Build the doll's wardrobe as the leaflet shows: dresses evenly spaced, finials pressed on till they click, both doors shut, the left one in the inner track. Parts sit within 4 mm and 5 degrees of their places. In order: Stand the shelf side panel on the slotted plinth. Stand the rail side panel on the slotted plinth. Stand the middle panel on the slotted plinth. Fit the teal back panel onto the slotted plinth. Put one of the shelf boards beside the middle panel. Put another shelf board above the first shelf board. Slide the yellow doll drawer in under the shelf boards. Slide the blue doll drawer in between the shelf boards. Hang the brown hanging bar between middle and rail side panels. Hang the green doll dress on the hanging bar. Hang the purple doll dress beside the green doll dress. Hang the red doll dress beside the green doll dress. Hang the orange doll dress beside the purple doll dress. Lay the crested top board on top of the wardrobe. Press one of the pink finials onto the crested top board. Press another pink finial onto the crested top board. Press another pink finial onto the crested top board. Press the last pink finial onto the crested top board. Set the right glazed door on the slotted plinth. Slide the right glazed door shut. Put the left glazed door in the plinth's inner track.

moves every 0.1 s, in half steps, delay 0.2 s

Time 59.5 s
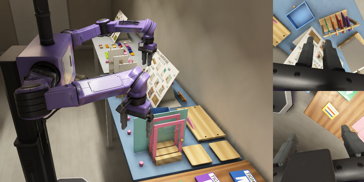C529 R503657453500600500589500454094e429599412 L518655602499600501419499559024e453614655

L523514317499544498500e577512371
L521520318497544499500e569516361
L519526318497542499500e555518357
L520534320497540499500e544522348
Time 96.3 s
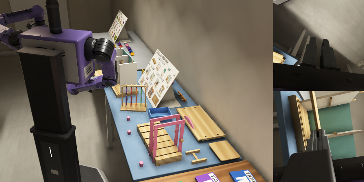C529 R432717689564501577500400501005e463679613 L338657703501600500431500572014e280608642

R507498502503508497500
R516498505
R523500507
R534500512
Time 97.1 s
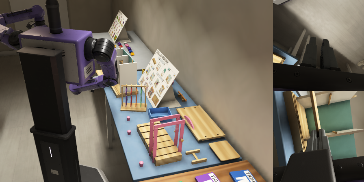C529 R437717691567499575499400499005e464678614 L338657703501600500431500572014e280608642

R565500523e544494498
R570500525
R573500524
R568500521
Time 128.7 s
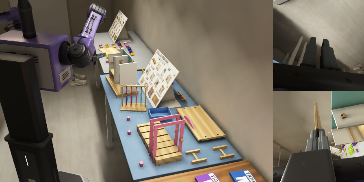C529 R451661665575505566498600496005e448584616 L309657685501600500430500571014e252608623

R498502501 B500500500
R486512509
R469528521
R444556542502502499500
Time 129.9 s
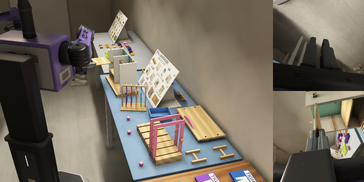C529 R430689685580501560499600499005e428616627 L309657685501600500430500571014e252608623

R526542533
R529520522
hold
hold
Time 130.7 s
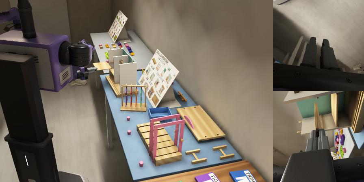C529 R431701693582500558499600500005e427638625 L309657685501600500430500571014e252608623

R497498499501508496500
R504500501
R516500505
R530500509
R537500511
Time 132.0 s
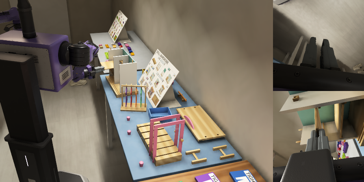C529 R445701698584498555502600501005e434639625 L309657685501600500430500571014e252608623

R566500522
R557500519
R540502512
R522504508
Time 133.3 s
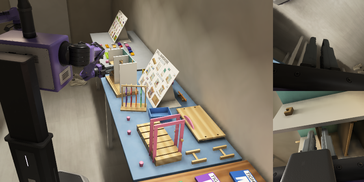C529 R461702704584498555502600501016e442641624 L309657685501600500430500571014e252608623

hold
R484500489
R469498477
R454490463497500503500
R452476451494500508500
R464450436487500519500
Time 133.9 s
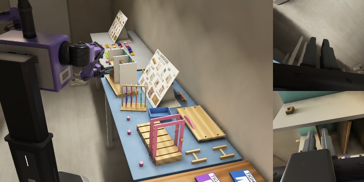C529 R458702702584498555501600501016e442641624 L309657685501600500430500571014e252608623

R485424423482500527500
R522400415477500533500e615344478
R555388412477500537500e647348446
R586384418477502537500e669366412
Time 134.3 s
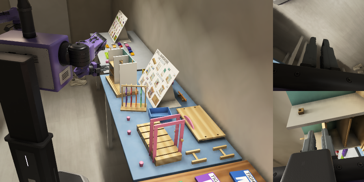C529 R453695692583510555492599494016e446628626 L309657685501600500430501571014e252608623

R606386426479500537500
R621394434478500535500
R628400436480500534500
R633406436478500535500
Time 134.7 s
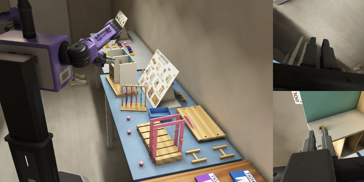C529 R467678680579533552473594481016e470606616 L309657685501600500430501571014e252608623

R634410434478500535500
R638416433479500537500
R639422430479500537500
R637430431480500534500
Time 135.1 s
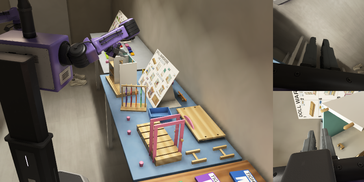C529 R487663671571553547457585469016e493597589 L309657685501600500430501571014e252608623

R629436433480498534500
R605448443484498527500
R578460457486498522500
R546476474
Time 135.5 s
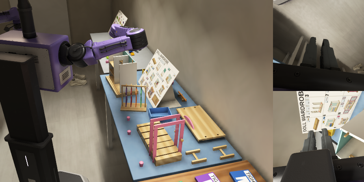C529 R509652660559571540442571460016e503602562 L309657684501600500430501571014e252608623

R523488488
hold
hold
hold
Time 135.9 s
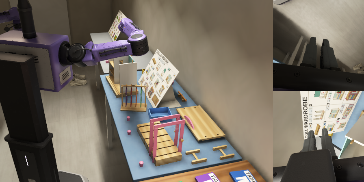C529 R517648656553576537437564456016e505606554 L309657685501600500430500571014e252608623

hold
B501500498
B503500492
R500500500 B507500484
B510500475
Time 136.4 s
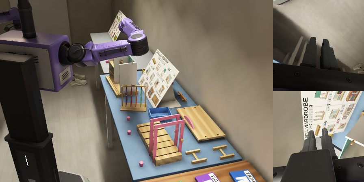C529 R517648656553576536437565456016e505606554 L310657685501600500430500572014e252608623

R504502501 B514500466
L505500503 B517499458
B521499450
R503502497 B523499444
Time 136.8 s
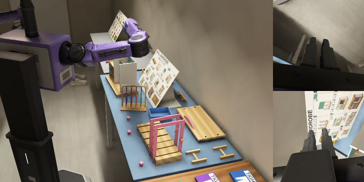C529 R526648648556576532434565461016e505606548 L321657694501600500436500577014e258608634

B526499438
L503500501 B528498431
R501500497501502502500 B531498425
B532498422
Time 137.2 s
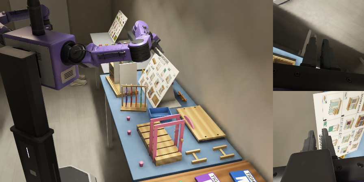C529 R543648629561576522429565473016e506606535 L349657709501600500450501586014e276608660

L504500499 B534498419
R502500499500500500500 B535497415
B535497413
B535497413
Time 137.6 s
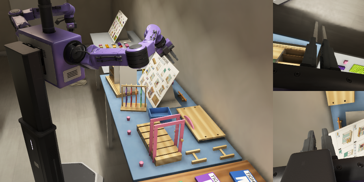C529 R561648600564577508424564491016e503607518 L390657722501600500471501596014e306608690

B535497415
B535497415
B534497417
B533497420
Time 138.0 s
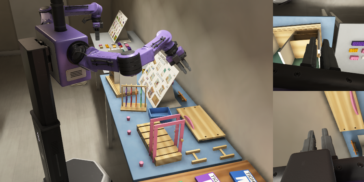C529 R572648565564577492424564510016e496607499 L437657725500600499495501600014e348608715

B531497425
B529498430
B527498436
B525498441
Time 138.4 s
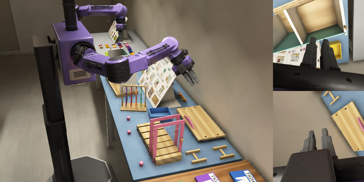C529 R574648531560577477428564527016e484607484 L480657718500600499518501598014e391608728

R499498503 B522498447
L498500501 B518498455
B515499463
B512499471
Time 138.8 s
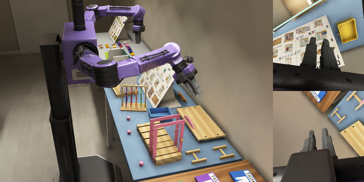C529 R571648507555577468434564538016e474607475 L509657706500600499534500594014e425608732

R497498503 L494498502 B508499479
B504499487
R499498504 L495498504
R499498503
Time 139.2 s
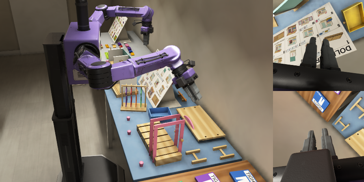C529 R569648496553577464437564543016e469606471 L521657700500600500541500591014e442608731

hold
L500500500
hold
hold
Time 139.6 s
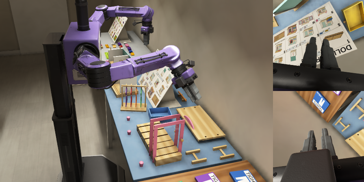C529 R568648496553577463437564543016e469606471 L520656700500600499541500591014e443608731

hold
hold
L500514513497494499509 B500500500
L503530528496486499500
L508560554489472499500
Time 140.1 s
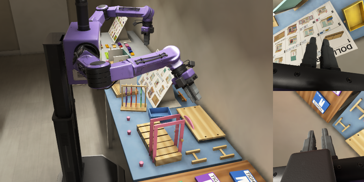C529 R568648496553577463437564543016e468606471 L521657700500600499542500591014e443608731

L510584579485462499500
L507602601483454499500
L503610615483452499500
L497616621484452501500
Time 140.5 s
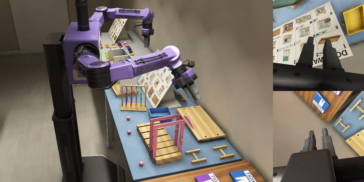C529 R568648495553577463437564544016e468606471 L522664706501600495531504595023e441612732

L494620620484454501500
L499628610484456503500
L509636594484458503500
L530644570488464502500
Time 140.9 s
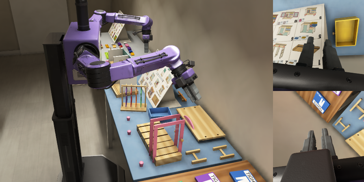C529 R568648496553577463437564543016e468606471 L522681724503599486506514599023e437617733

L550648549490470501500
L570644525494476502500e637520462
Re500500500 L578636507496482501500e637548450
L571612493497488499500
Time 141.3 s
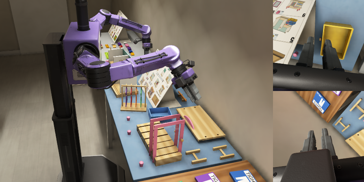C529 R568648496553577463437564543016e468606471 L524703736504597478486523596023e447616731

L557584487
L536550488
L520524491499498498500
hold
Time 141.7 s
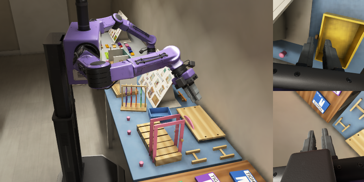C529 R568648496553577463437564543016e468606471 L535721738505597476478524594023e466624724

hold
hold
hold
L499516498
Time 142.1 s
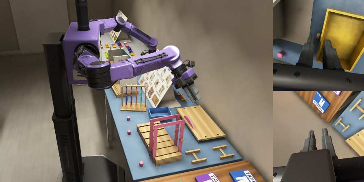C529 R568648496553577463437564543016e468606471 L537724737506597476477525594023e469626722

L497532499
L497544499
L500546500502500499500
L499536498
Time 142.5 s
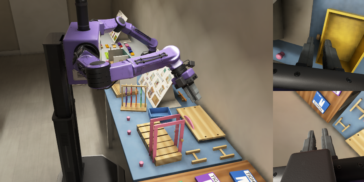C529 R568648496553577463437564543016e468606471 L537727736506597476477525594023e470627722

L500522500502500499487
L498508507509500501500
L497502516516500503500
L494500525525500506500
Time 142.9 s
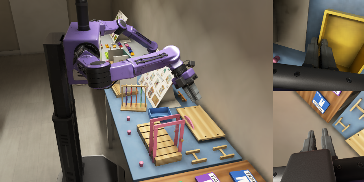C529 R568648496553577463437564543016e468606471 L537733736506597477477524594009e472631720

L492500532530500507500
L492500532532500506500
L493500530529500505500
L496500520520500504500
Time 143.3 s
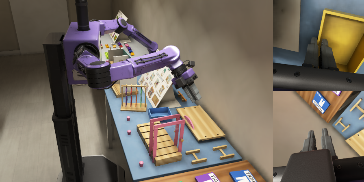C529 R568648495553577463437564543016e468606471 L536733740503599489477511597009e473629720

L498500511
hold
L501500502503500501491
L500500500
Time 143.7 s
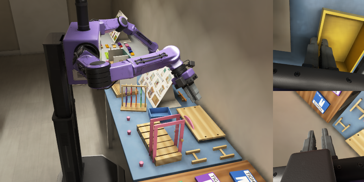C529 R568648496553577463437564543016e468606471 L536733743500600499477501597009e474626719

hold
hold
hold
hold
L498480501
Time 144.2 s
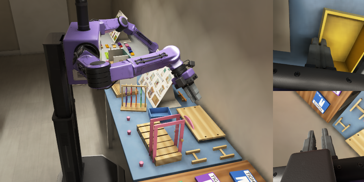C529 R568648496553577463437564543016e468606471 L536733743500600500477500597003e474626719

L498460501
L498434501
L499414503e464452525
L495390510e453444529
L493368517
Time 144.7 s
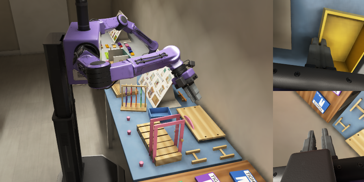C529 R568648496553577463437564543016e468606471 L535728743500600500477500597003e473622720

L494348519
L497336516
L501332504e448444515
L503340491
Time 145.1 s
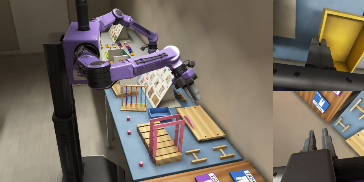C529 R568648496553577463437564543016e468606471 L535710745500600500476500597003e465613725

L504368482
L506402481
L504440486
hold
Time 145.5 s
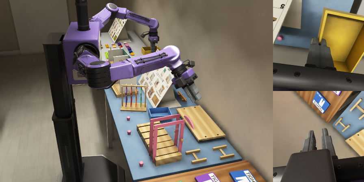C529 R568648496553577463437564543016e468606471 L535685745500600500476500597003e457605726

hold
hold
hold
hold
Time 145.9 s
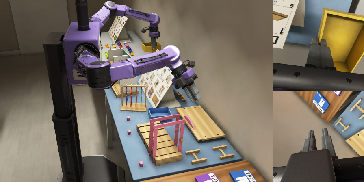C529 R568648496553577463437564543016e468606471 L536678743500600500477500597003e456602726

B497500506
B493500515
B487500528
R495496504 L493498504 B482499538
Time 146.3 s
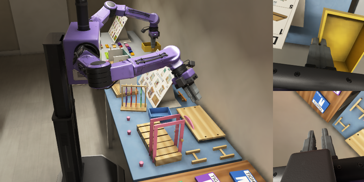C529 R569648497553577464436564543016e469606471 L534678744500600500476500597003e455602726

B477499549
R497496503 B473499557
R499498503 L496498501 B469498564
B465498572
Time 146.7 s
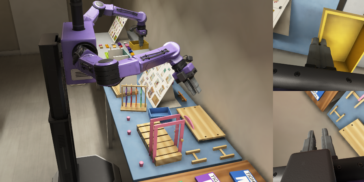C529 R572648515557577470432564535016e475606476 L507678756500600500464500593003e434602728

L496498499 B463498577
R498498501 B462497580
B461497583
R500500500 B461497583
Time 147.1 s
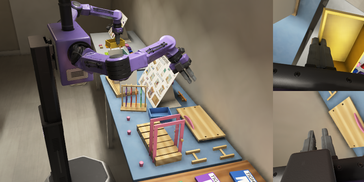C529 R572648545562577483426564520016e485605486 L458678768500600500446500584003e394602726

B462497580
B464497578
B466497572
B469498565
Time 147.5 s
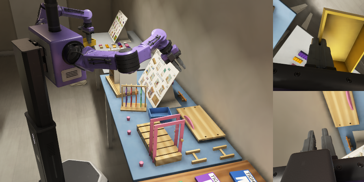C529 R564648580564577498423564502016e494605502 L400678768500600500427500569003e349602713

B473498557
R503502497 B477499548
L504498501 B482499538
L506500500 B487499527
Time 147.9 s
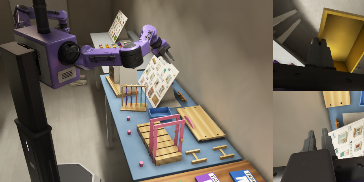C529 R552648604564576510424564488016e498605515 L357678759500600500416500554003e315602694

R504502499 B492499518
R504502499 L507500502
hold
hold
